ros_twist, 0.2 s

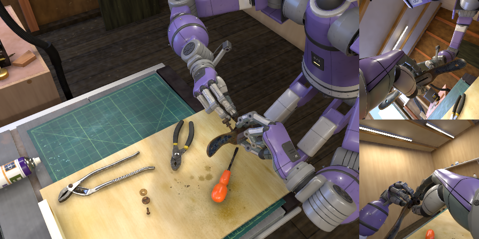R 512 104 1066, -6 92 -38, 74 30 61, 21, tips 15 29 124, 24 64 125, 6 65 126, -10 40 66. L 522 164 1052, 26 -84 -49, 25 54 -80, 24, tips 14 -30 123, 23 -66 125, 5 -71 125, -10 -43 55. Camera 892 459 1618, -37 -55 -75, -84 55 1

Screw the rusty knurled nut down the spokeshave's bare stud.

right_twist: {linear: {x: 0.001, y: 0.001, z: 0.003}, angular: {x: 0.12, y: -1.95, z: 0.82}}
right_gripper: {position: 0.021}
right_thumb: {thumb_x: 0.000, thumb_y: 0.000, thumb_z: 0.000}
right_index: {index_x: 0.000, index_y: 0.000, index_z: 0.000}
right_middle: {middle_x: 0.000, middle_y: 0.000, middle_z: 0.000}
right_ring: {ring_x: 0.000, ring_y: 0.000, ring_z: 0.000}
left_twist: {linear: {x: 0.000, y: 0.000, z: 0.000}, angular: {x: 0.00, y: 0.00, z: 0.00}}
left_gripper: {position: 0.009}
left_thumb: {thumb_x: 0.000, thumb_y: 0.000, thumb_z: 0.000}
left_index: {index_x: 0.000, index_y: 0.000, index_z: 0.000}
left_middle: {middle_x: 0.000, middle_y: 0.000, middle_z: 0.000}
left_ring: {ring_x: 0.000, ring_y: 0.000, ring_z: 0.000}
